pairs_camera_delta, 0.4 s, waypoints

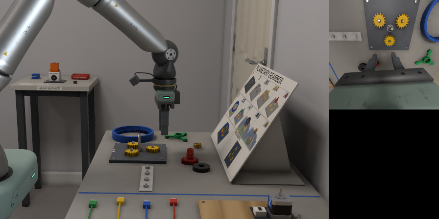R -3 57 1241, -2 97 22, -11 -23 97, 42. Base. Camera 422, 2 -97 -22

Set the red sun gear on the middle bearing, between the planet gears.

position x=+78 y=+36 z=-42 rotation rx=+0.0 ry=-0.1 rz=+0.4 grip=-4 | base forward=+0 left=+0 turn_left=+0.0
